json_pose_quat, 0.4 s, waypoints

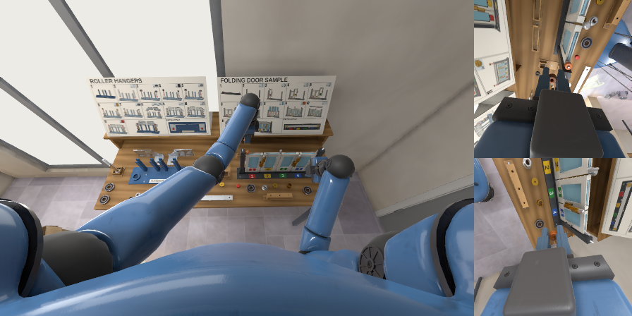R 442 -315 292, 39 1 -92, 92 2 39, 17. L 630 -52 286, 0 0 -100, -100 -2 0, 17. Base. Head 0 58. Camera 99 -2 956, 53 0 -85, 0 -100 0
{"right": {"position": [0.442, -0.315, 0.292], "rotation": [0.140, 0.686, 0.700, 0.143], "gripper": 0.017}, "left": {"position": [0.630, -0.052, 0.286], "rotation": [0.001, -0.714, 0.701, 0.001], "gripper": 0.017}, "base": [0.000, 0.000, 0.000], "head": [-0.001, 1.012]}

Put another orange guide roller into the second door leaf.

{"right": {"position": [0.442, -0.314, 0.292], "rotation": [0.140, 0.685, 0.700, 0.142], "gripper": 0.000}, "left": {"position": [0.630, -0.051, 0.286], "gripper": 0.000}, "base": [-0.016, -0.077, 0.000]}
